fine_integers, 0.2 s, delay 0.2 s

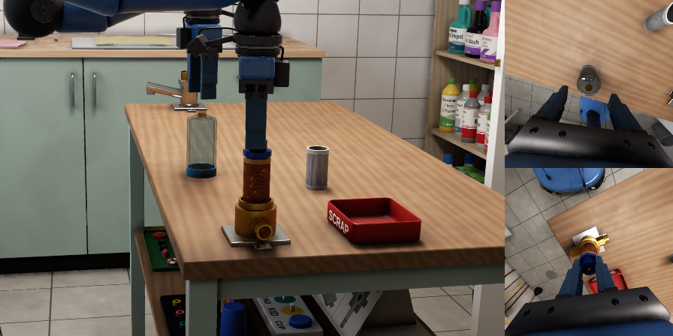R 548 113 152, 1 0 -100, -9 100 0, 26. L 408 465 166, 0 0 -100, 44 -90 0, 75. Base. Camera 670 -1081 408, -10 96 -24, 99 11 3
54820,11265,15200,-1346,31336,-5,2592,40817,46473,16558,30583,7086,-40,7489,0,0,0

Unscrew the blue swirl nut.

54770,11422,15172,-14818,27658,-13,1390,40821,46555,16518,30562,7080,-63,7489,12,11,3
